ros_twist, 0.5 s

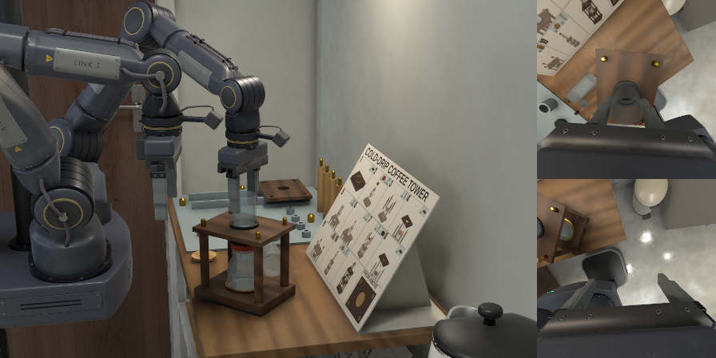R 241 -336 293, 0 0 -100, -20 -98 0, 110. L 409 -122 210, 0 0 -100, -70 -71 0, 50. Base. Camera 172 -1631 712, 18 94 -28, 98 -19 -1

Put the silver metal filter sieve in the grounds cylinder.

right_twist: {linear: {x: 0.000, y: 0.000, z: 0.000}, angular: {x: 0.00, y: 0.00, z: 0.00}}
right_gripper: {position: 0.110}
left_twist: {linear: {x: -0.001, y: 0.001, z: 0.014}, angular: {x: 0.00, y: 0.00, z: 0.00}}
left_gripper: {position: 0.063}
cmd_vel: {linear: {x: 0.000, y: 0.000}, angular: {z: 0.000}}
